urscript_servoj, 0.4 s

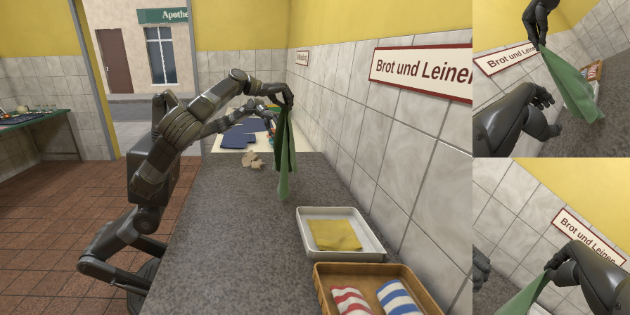R joints 155 27 -105 87 -103 63 -118, 597 -79 411, 57 5 -82, 82 7 57, 0, tips 15 42 124, 22 50 126, 6 50 126, -13 47 121, -28 49 109. L joints 104 40 -62 89 106 -50 -11, 588 52 257, 26 -51 -82, -41 71 -57, 42, tips 15 -18 124, 21 -75 125, 4 -75 125, -12 -76 122, -28 -78 109. Torso joints 171. Base. Camera 381 -968 604, 1 91 -41, 100 -3 -3
servoj([2.7003, 0.4728, -1.8251, 1.5138, -1.8027, 1.0934, -2.0531]) # right
rq_move(255) # right
set_thumb([0.015, 0.042, 0.124]) # right
set_index([0.022, 0.050, 0.126]) # right
set_middle([0.006, 0.050, 0.126]) # right
set_ring([-0.013, 0.047, 0.121]) # right
set_little([-0.028, 0.049, 0.109]) # right
servoj([1.8129, 0.6967, -1.0832, 1.5514, 1.8550, -0.8678, -0.1945]) # left
rq_move(143) # left
set_thumb([0.015, -0.018, 0.124]) # left
set_index([0.021, -0.075, 0.125]) # left
set_middle([0.004, -0.075, 0.125]) # left
set_ring([-0.012, -0.076, 0.122]) # left
set_little([-0.028, -0.078, 0.109]) # left
set_torso([0.171])
set_base([0.000, 0.000, 0.0000])

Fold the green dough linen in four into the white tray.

rq_move(254) # right
set_thumb([0.020, 0.077, 0.105]) # right
set_index([0.018, 0.029, 0.115]) # right
set_middle([0.005, 0.039, 0.120]) # right
set_index([0.021, -0.076, 0.125]) # left
set_ring([-0.012, -0.076, 0.121]) # left
set_little([-0.028, -0.078, 0.110]) # left
set_base([0.000, 0.000, 0.0001])
